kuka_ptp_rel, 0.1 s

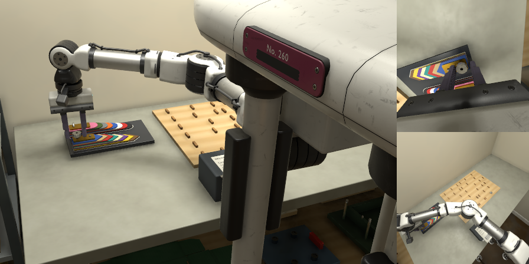R joints 3 91 -85 67 89 -95 -109, 791 320 60, 0 -1 -100, 13 99 -1, 34. Torso joints 615. Base. Camera -343 438 620, 82 -35 -45, -39 -92 1

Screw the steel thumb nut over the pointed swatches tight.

PTP_REL {A1 -0.08, A2 -0.02, A3 0.01, A4 -0.17, A5 0.06, A6 -0.08, A7 -0.18}
GRIP(14.9)
